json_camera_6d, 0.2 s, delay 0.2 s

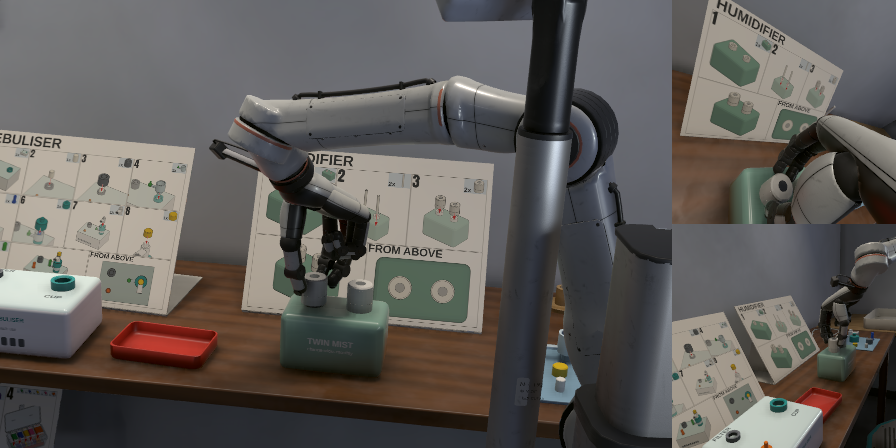R -32 82 1516, -5 95 32, 68 -20 70, 37, tips 21 35 176, 34 94 178, 9 93 178, -14 57 94, -30 55 84. Camera 688, 5 -95 -31
{"arm": {"position": [-0.032, 0.082, 1.516], "rotation": [-0.731, -0.252, 0.634, 0.681, -0.203, 0.704], "gripper": 0.037, "thumb": [0.021, 0.035, 0.176], "index": [0.034, 0.094, 0.178], "middle": [0.009, 0.093, 0.178], "ring": [-0.014, 0.057, 0.094], "little": [-0.030, 0.055, 0.084]}}

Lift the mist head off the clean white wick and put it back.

{"arm": {"position": [-0.032, 0.084, 1.516], "rotation": [-0.731, -0.246, 0.637, 0.681, -0.203, 0.703], "gripper": 0.023, "thumb": [0.023, 0.047, 0.174], "index": [0.032, 0.085, 0.176], "middle": [0.009, 0.085, 0.175], "ring": [-0.014, 0.058, 0.092], "little": [-0.030, 0.056, 0.083]}}
